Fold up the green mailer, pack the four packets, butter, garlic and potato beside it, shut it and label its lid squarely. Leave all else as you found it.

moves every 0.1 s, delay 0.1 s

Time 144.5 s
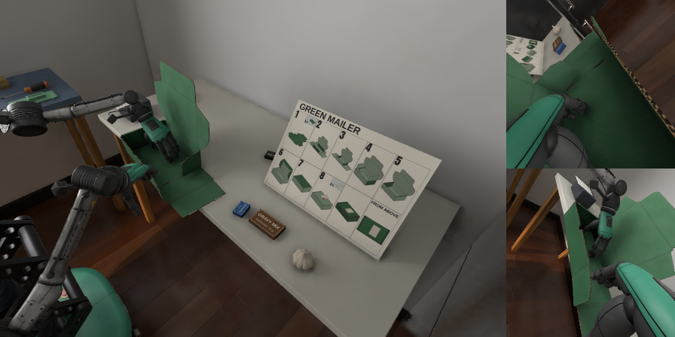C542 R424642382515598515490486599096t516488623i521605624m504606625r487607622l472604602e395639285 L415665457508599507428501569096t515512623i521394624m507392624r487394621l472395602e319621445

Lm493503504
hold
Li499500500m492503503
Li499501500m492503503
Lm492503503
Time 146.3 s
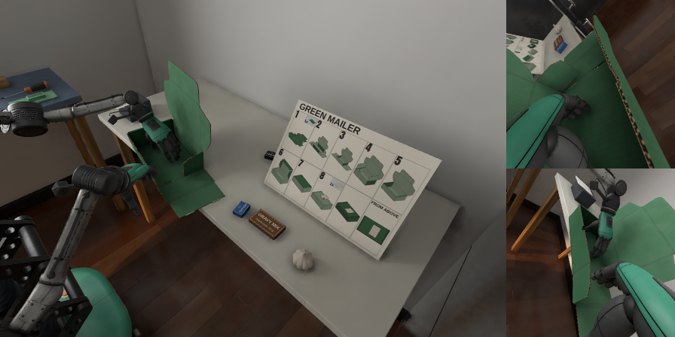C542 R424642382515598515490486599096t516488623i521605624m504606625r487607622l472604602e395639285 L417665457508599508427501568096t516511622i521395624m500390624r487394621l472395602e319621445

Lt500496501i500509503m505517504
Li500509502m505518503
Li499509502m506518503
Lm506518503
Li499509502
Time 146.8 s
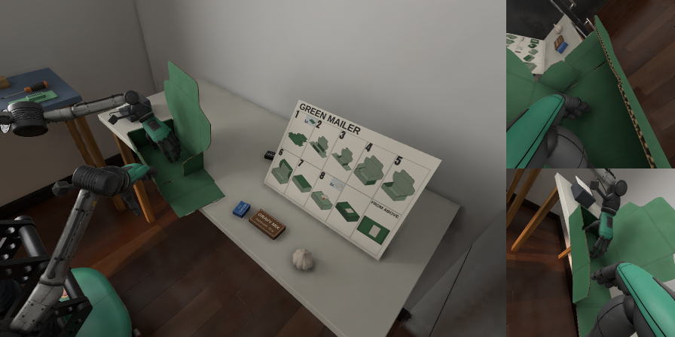C542 R424642382515598515490486599096t516488623i521605624m504606625r487607622l472604602e395639285 L417665457508599508427501568096t516509623i522398625m501392625r487394621l472395602e320621445

Li499510502m506518502
Lm507518502
Li498511502
Lt500499500m506517502
Lm506517503
hold
Li498510502m505515503
Lt499502500
Lt499504500
hold
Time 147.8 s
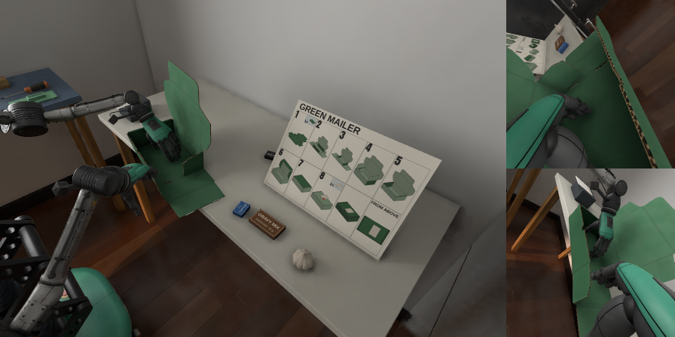C542 R424642382515598515490486599096t516488623i521605624m504606625r487607622l472604602e395639285 L417665457509599507427501568096t515511623i521400625m504395625r487394621l472395602e320621445

Lm505514503
L494519503503500507500
hold
L494519503
Lm504513503
hold
Li500508502m503513502
hold
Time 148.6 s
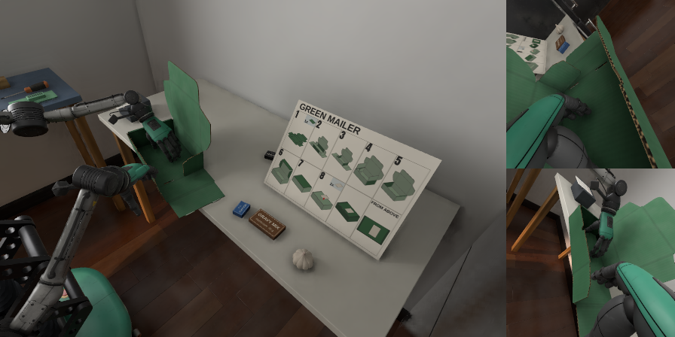C542 R424642382515598515490486599096t516488623i521605624m504606625r487607622l472604602e395639285 L417665457509599507426502568096t515512623i520401626m505394626r487394621l472395602e319621445

Lm503513502
Li501507501
Lm503512502
Li501506501
hold
Lm502512502
Li502507502
hold
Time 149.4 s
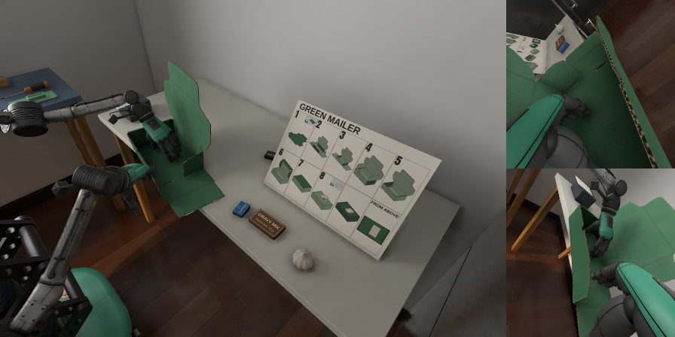C542 R424642382515598515490486599096t516488623i521605624m504606625r487607622l472604602e395639285 L417665457509599507426502568096t515512623i520401626m505394626r487394621l472395602e320621445

Lm502511502
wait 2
Li503506501m501511502
Li503505501
hold
Li503505501
hold
Lt501500500
Li504505501
Lm500511502
Li504506502
Li504507502
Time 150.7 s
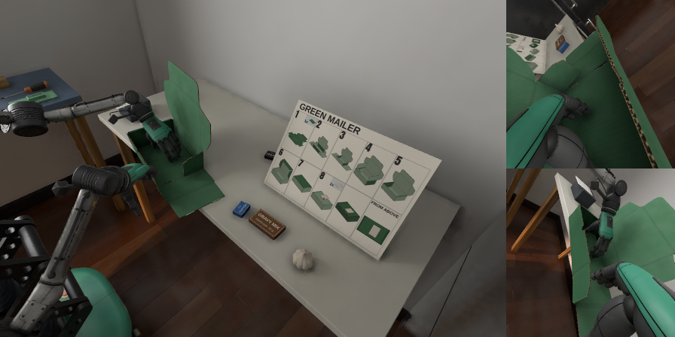C542 R424642382515598515490486599096t516488623i521605624m504606625r487607622l472604602e395639285 L417665457508599507426502568096t515512623i520400626m505394625r487394621l472395602e320621445

hold
hold
Lt500501500m499511502
hold
hold
Li505506501
Lt500499500
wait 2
Li505507502m499511502
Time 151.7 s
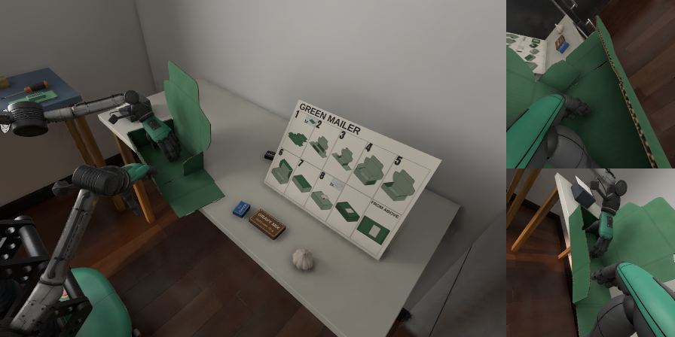C542 R424642382515598515490486599096t516488623i521605624m504606625r487607622l472604602e395639285 L417665457508599507426502568096t515512623i520400625m505394625r487394621l472395602e320621445

hold
Li505508502m498511502
hold
Li506508502
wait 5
Li506507501
hold
Lm498511501
hold
Li506509502
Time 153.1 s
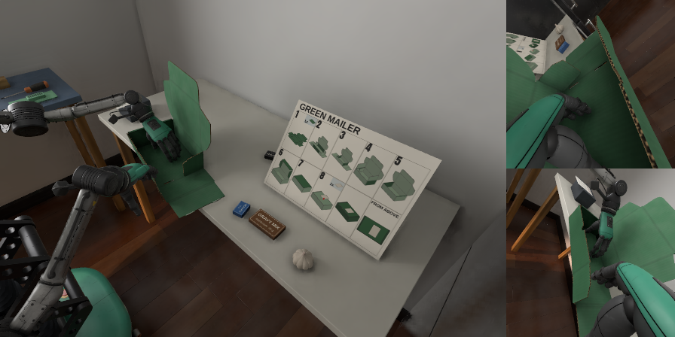C542 R424642382515598515490486599096t516488623i521605624m504606625r487607622l472604602e395639285 L417665457508599507426502568096t515512623i521400625m504395625r487394621l472395602e320621445

Li505510503m499509502
Lm499508502
hold
Li505509501m500507502
Li505508501m500506502
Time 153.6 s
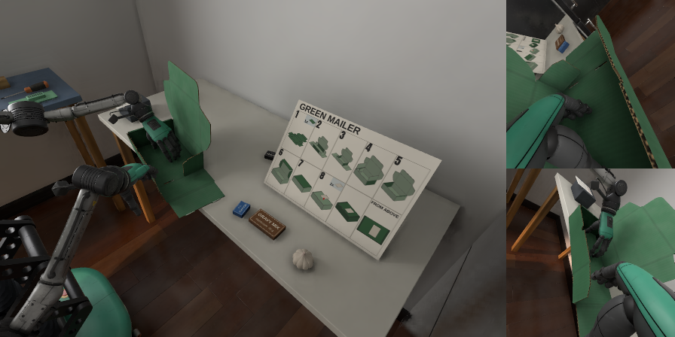C542 R424642382515598515490486599096t516488623i521605624m504606625r487607622l472604602e395639285 L417665457508599507426501568096t515512623i521400626m503396625r487394621l472395602e320621445

Li505507501
Lm500505502
Li504508502
Li504509502m500504502
Lm501504502
Li503509502
Lm501503502
hold
Lm501502502
Li502509502
Lm502502502
Lm502501502
Li501509502
hold
Lm502500502
Li500509502
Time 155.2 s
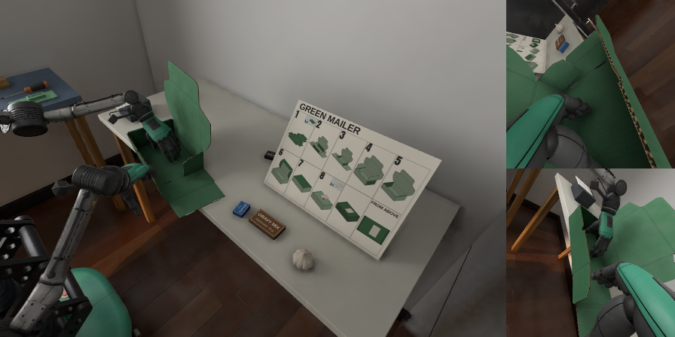C542 R424642382515598515490486599096t516488623i521605624m504606625r487607622l472604602e395639285 L416665458508599507426501567096t515512623i522399626m503395625r487394621l472395602e319621445

Lm503500502
hold
Lm503500501
Li499509502
Lm504499501
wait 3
Li498509501
Lm505499501
Li498509502
Li498510502
hold
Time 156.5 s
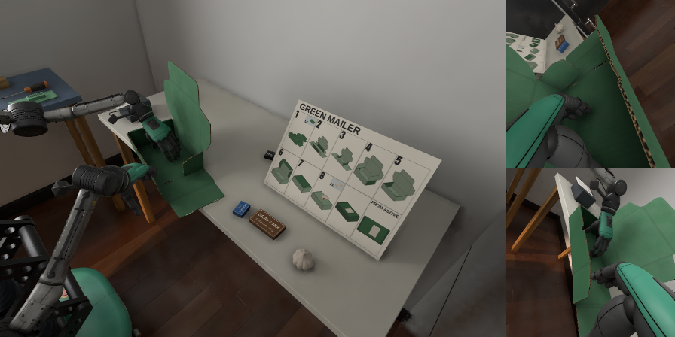C542 R424642382515598515490486599096t516488623i521605624m504606625r487607622l472604602e395639285 L416665458508599507426501567096t515512623i521399625m503394625r487394621l472395602e319621445

Lm506498501
hold
hold
Li497510502
Lm506498501
hold
hold
Li498509502m506498501
hold
Lm506498501
hold
Lm506499501
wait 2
R499503502500501501500
R487513504499507502500
R475525506498514504500
R472530507497517505500
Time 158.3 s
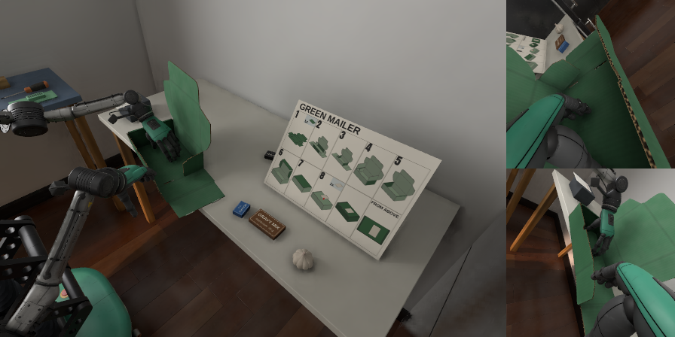C542 R418647383514598512500488599096t516488623i521605624m504606625r487607622l472604602e390641284 L416665458508599507426501567096t515512623i520400626m505393625r487394621l472395602e319621445

R480529506498517504500
R504520504499514503500
R527511504501511502500 Li499508501
R538503510501509501500 Lm505500502
R538499518501508500500t500502501i500498501m500498500r500498500l500499501e516505526
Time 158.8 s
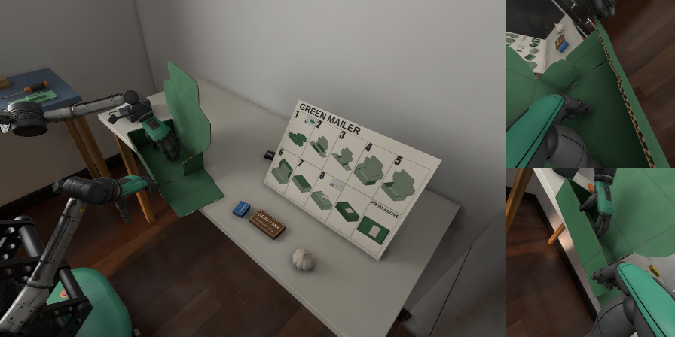C542 R421656386511599508525489596096t516488623i521605624m504606625r488606622l472604602e386645287 L416665458508599507426501567096t515512623i520399625m505393625r487394621l472395602e319621445

R531497529501509500500r500498500 Li499509502m504500501
R521498537501512501500t499506502i500498501m500498500r500498500 Li500509502
R508499543502515501500i500495501m500495500r500495500l500497502
R498500545502517501500t500510502m500499500r500494500l500495503 Lm504501501
R488501543502518502500t501523503i500491502m500495501 Lm503501501
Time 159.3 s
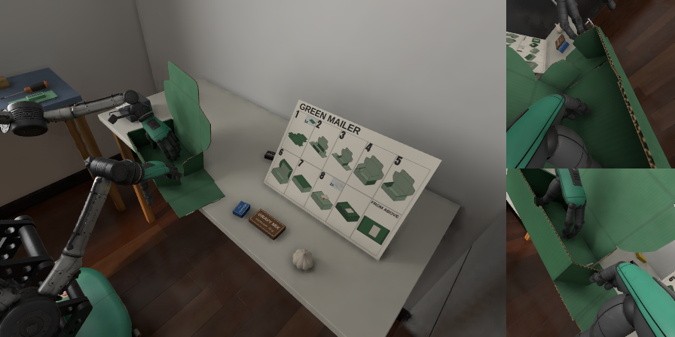C542 R429654405511599508547488588088t515495625i520595627m504601625r488600622l472601604e391649309 L416665458508599507426501567096t515512623i520400626m505393625r487394621l472395602e319621445

R483501539502517502500t501527502i500492502m500495501
R482501531502514501500t501534497i500487501m500491500r500499500 Li501508502
R484500524502511500500t501528495i500489500m500492500r500499500
R488501518501508500500t502525491i500484497m500484498r500496500l500498501
R490500516501505501500t503501499i501518497m500499500r500498500e498499513 Lm502502501
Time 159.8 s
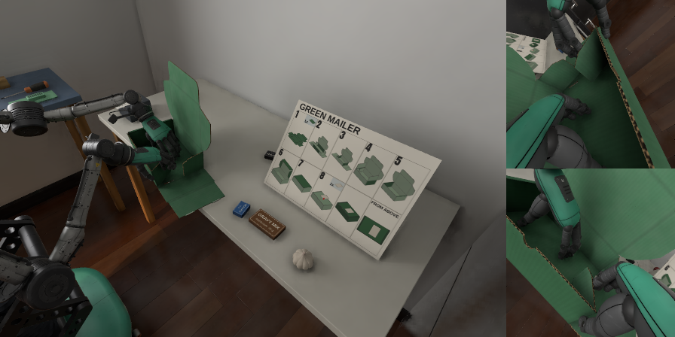C542 R420654419512599508567486573037t513531624i520576628m504588626r488597622l472597606e385652325 L416665458508599507426501567096t515512623i520401626m505393625r487394621l472395602e319621445

R492500513501504500500t502497500i501519498m500498500r500493500l500493503e504497508
R493501511501503500500t500493501i501517498m500496500r500489500l500489503e505498505
R493502507500502501500i501507499m500488500r500488500l500489502e501499505
R493502505500502501500t500497500m500488500r500488500l500489500e499500505 Li502508501
R492501505t500497500m500488500r500488500l500490500e500499504
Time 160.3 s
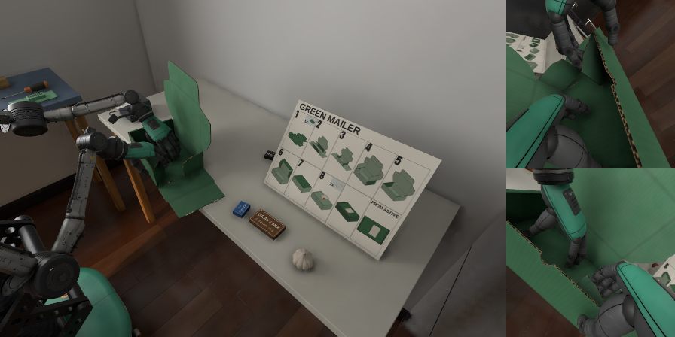C542 R415654423512599509571486569047t515526624i521599626m504578626r488582622l473582609e386651328 L416665458508599507426501567096t515512623i520400626m505393625r487394621l472395602e319621445

R493502505500501500500t501501499i500499500m500499499r500501500l500503500e503499502 Lm501502501
R500499501499499500500t502515496i500491502m500498499e505498499 Li502509502
R506498497499496500500t502523493i499487501m500498498e507498496
R510492495499494500500t501510497i500489501m500499499e509497495 Li503509502m501503501
R511488493499494500500t499486503i500492499m500504500r500499500l500499500e510496494
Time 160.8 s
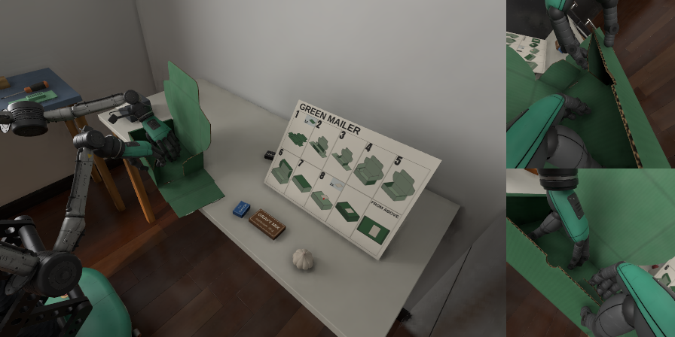C542 R415652423512599508568486572024t517541620i521587627m504574624r488583622l473585609e389650327 L416665458508599507426502567096t515512623i520400625m505393625r487394621l472395602e319621445

R513482488500494498500t498467504i500500498m500513501r500504500l500504500
R512482479501493496500t498464503i500508498m500518501r500510500l500507499 Li503509502
R509495462504493492500t499470501i500515499m500519500r500515500l500510497 Lm500503501
R506511447506494488500t500478499i500515500m500518500r500513500l500511496
R503523441508495486500t500485498i500510500m500514500r500511500l499513494e481487398 Lm500503502
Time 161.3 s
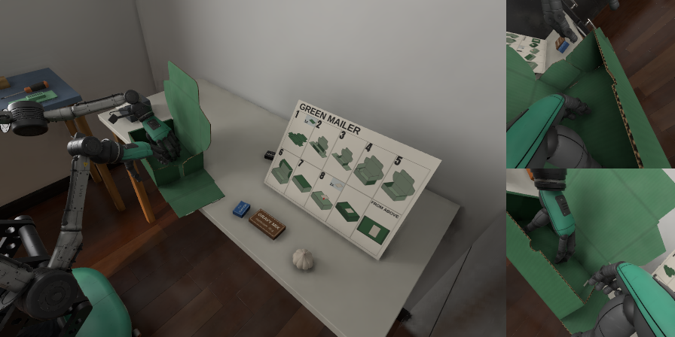C542 R420648407522596515557475578087t515496625i521599625m504598625r488597622l473595607e391649306 L416665458508599506426502568096t515512623i520400626m505393625r487394621l472395602e320621445

R502527443509496485500i500506499r500508500l499509496e486464393
R497535454511498484500t500496499i500503499r500506500e477458410 Li504508502m499503501
R493541466513500484500l500501499e450474440 Li504508502m499503501
R492540478511502487500
R493535488508503490500
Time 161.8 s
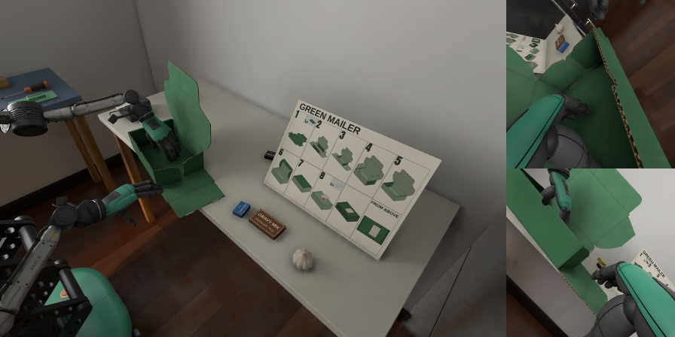C542 R419664385546582534544445571096t515488623i521606624m504606625r488606622l472602604e371636268 L416665458508599507426502567096t515512623i520401626m505393625r487394621l472395602e319621445

R495530494507503492500
R495528494508503492500e426511520
R495525495506502494500e434507524 Li505508502
R496516498502501498500e463503517
Lm499504501
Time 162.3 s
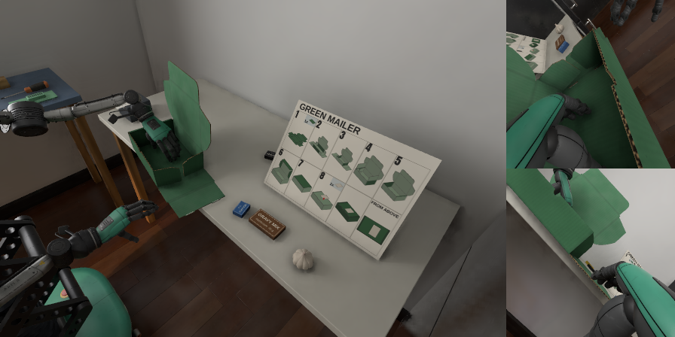C542 R416676383557572541540433562096t515488623i521606624m504606625r488606622l473601604e340641276 L416665458508599507426502567096t515512623i520400626m505393625r487394621l472395602e320621445

hold
Lm498504501
hold
hold
R503501502 Li506508501
Lm498505501
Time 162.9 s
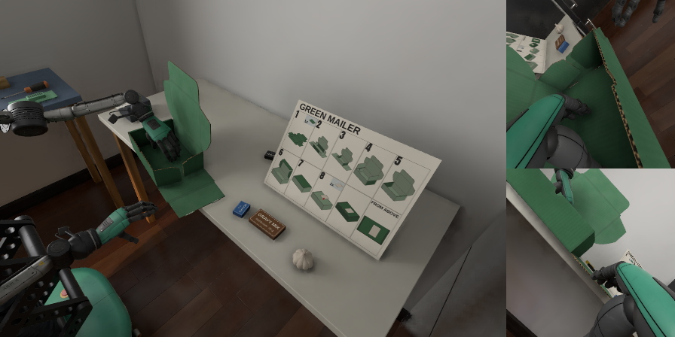C542 R417676383557572541540433562096t515488623i521606624m504606625r488606622l472601604e340641276 L416665458508599507426501567096t515512623i520400626m505393625r487394621l472395602e320621445

R503501502 Li506507501
Li506509502
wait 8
Lm499504501
Lm499504501
Lm499504502
hold
hold
hold
Lm499503501
hold
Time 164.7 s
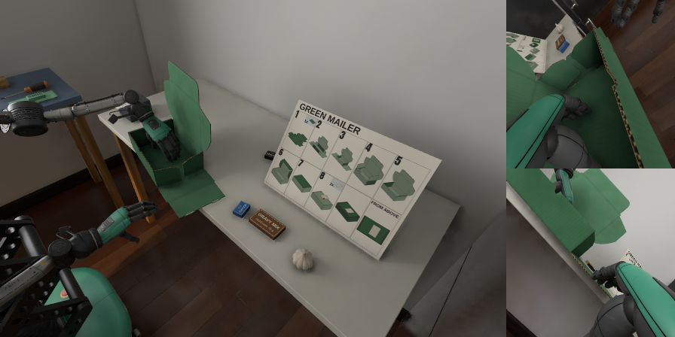C542 R417676383557572541540433562096t515488623i521606624m504606625r488606622l472603603e341641276 L417665458508599507426502567096t515512623i521400626m504394625r487394621l472395602e319621445

hold
Lm500502501
hold
hold
hold
hold
hold
hold
hold
hold
hold
hold
Lm499502501
hold
hold
hold
hold
Lm500501500
Li504509502
hold
hold
hold
Li504509502m500502501
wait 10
Lm500503501
hold
hold
hold
hold
hold
hold
hold
hold
hold
Li503509502
hold
hold
hold
hold
hold
hold
hold
Lm501503501
hold
hold
hold
hold
R504511503501501498500e487505513
R506521505503501497500e491508516
R506526507504501498500e516508504
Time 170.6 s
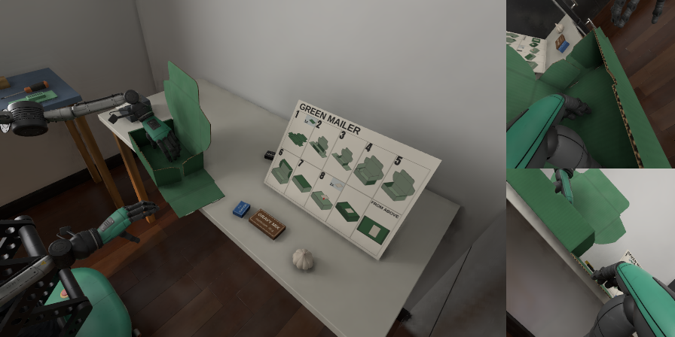C542 R418678384559570541540431561096t515488623i521606624m504606625r488606622l472603603e338643280 L416665458508599507426501567096t515512623i521400626m504394625r487394621l472395602e320621445

R507524507504501497500
R514521510503501497500
R522518515503501498500
R524508517
R521496514499500500500
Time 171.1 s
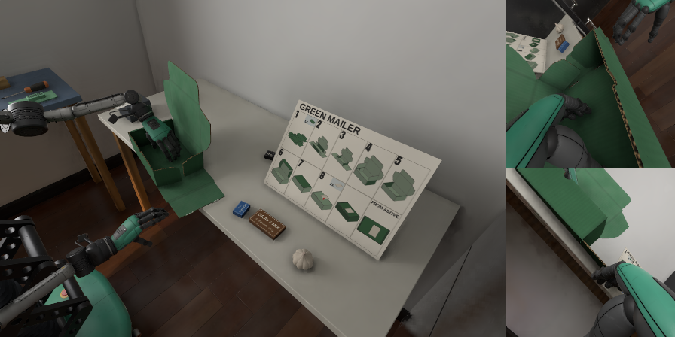C542 R425689389563564544537425555096t515488623i521606624m504606625r488606622l472603603e355648282 L416665458508599507426501567096t515512623i521400626m504394625r487394621l472395602e319621445

R514487508498500501500 Lm502503501
R506483503498500503500e476503512
R501480500498500504500e475500509
R502476500498500503500e495497497
R503476500496499505500
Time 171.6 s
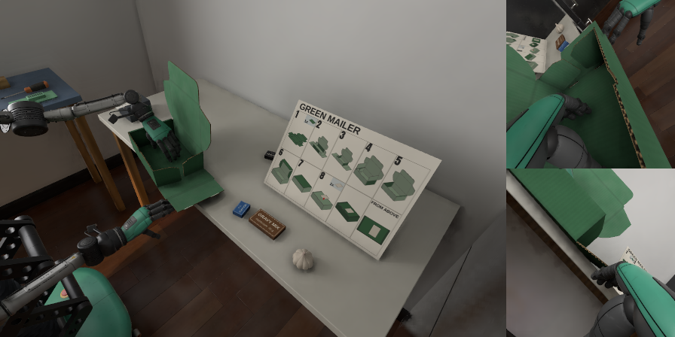C542 R429681392560568543540429558096t515488623i521606624m504604626r488606622l472603603e347649286 L416665458508599507426502567096t515512623i521400626m504394625r487394621l472395602e320621445

R502480500493498508500m499503499
R500483500491498510500m499504499
R500482500491498510500
R503476501491494511500t500503501i500497501m499501499r500497500l500499501
R507467503490488513500m500500499
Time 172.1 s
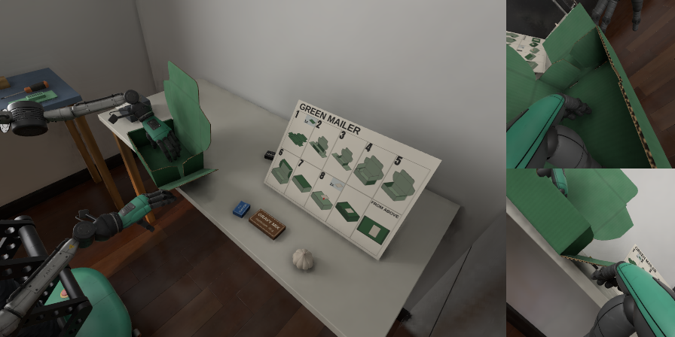C542 R428670391548580536547442567096t515488623i521606624m504605626r488606622l472603603e377639274 L416665458508599507426501567096t515512623i521400626m504394625r487394621l472395602e320621445

R513463508490481512500t500506501i500496501m500497499r500496500l500496502
R517465515494474509500t500505501i500496500m500495500r500496500l500498501
R519472517499474505500t500512502i500495501m500498500r500494500l500496502
R516482513502480502500t501527502i500488502m500494501
R513490510502486501500t502539499i500482502m501490501l500498501e520471506
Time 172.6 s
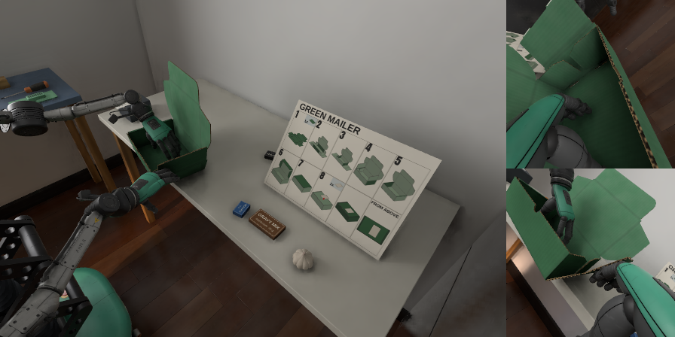C542 R434654396522589540523455586085t515499625i521597626m504600625r488599622l472599605e412608273 L417665458508599507426501567096t515512623i521400626m504394625r487394621l472395602e320621445

R510494509502488500500t501528498i500486501e514481507
R509495510502488500500t499478498i500509498m500502499e513484509 Lm502502501
R510495509501488500500t499474500i500506498m500497499r500489500l500496502e513484511
R510496509501489499500t499482499i500503498m500495499r500491500l500493503
R509497510501490499500t500493499i500504499m500499500r500499499l500498501 Lm501502501
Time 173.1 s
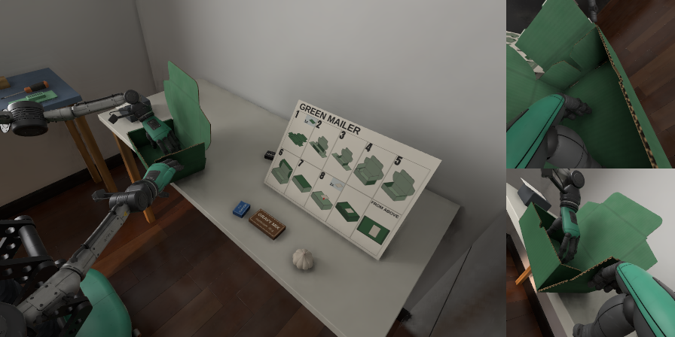C542 R437650401513587547503452588070t515505625i521589626m504591625r488591622l472596607e418600277 L417665458508599507426501567096t515512623i521400626m504394625r487394621l472395602e320621445

R508497510501490499500t500493499i501510499m500506500r500507500l500503499
R507497511501489499500i501511499
R506497511501489499500i501508499r500503500
R506497511502489499500t500499500i500506499 Li502508502
R507497515503486498500i500504499
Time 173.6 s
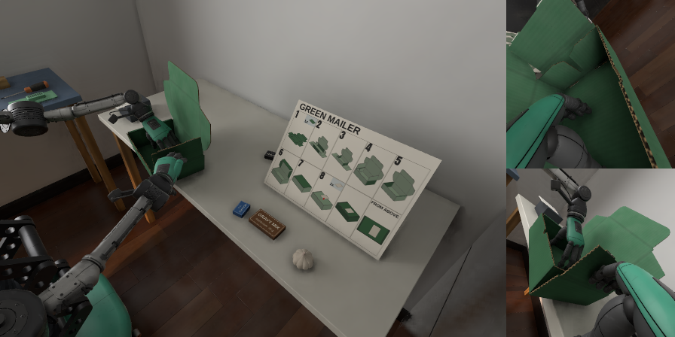C542 R440648406505586550485451586083t515498624i521596625m504595625r488596622l472596607e420607283 L416665458508599507426501567096t515512623i521400626m504394625r487394621l472395602e319621445

R508496524505480497500i500502499
R506497530508479498500
R502502531510482500500
R498507528509488502500t500506500i500495500m500495500r500495500l500496502 Lm502502501
R494509526505494502500i500495500
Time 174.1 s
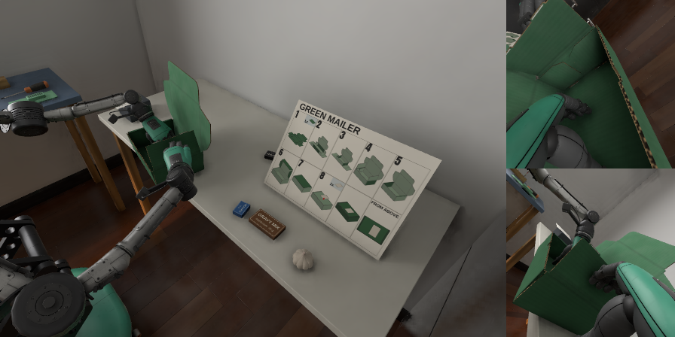C542 R441646419489578561459440569081t515498624i521594625m504595625r488596622l472596607e419623303 L416665458508599507426501567096t515512623i521400626m504394625r487394621l472395602e319621445

R491510523499497500500t500510500i500493500m500490500r500491500l500491502 Li503507501
R492510521493499497500t500505500i500493500m500495500r500495500l500491501
R495508516491500497500t500505500i500494500m500495500r500495500
Rt500501500i500498500m500499500r500495500l500498500
Rt500510500i500495501m500497500 Li502508502
